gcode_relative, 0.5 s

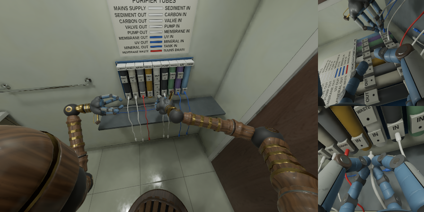R 727 183 1037, 76 54 -35, -8 -46 -88, 9, tips 0 -14 179, 15 0 179, 0 14 179, -14 0 179. L 562 417 1093, 54 -84 -7, -37 -17 -91, 24, tips 0 22 178, 143 0 160, 0 -22 179, -145 0 158. Base. Head 15 44. Camera 115 24 1586, 69 19 -70, 26 -97 0

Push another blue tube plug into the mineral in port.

T1 G91 G1 X53.4 Y22.9 Z-37.9 A-7.5 B-2.9 C-1.1 S0.0
T2 G91 G1 X-8.9 Y103.0 Z-40.1 A19.9 B26.2 C12.8 S24.4
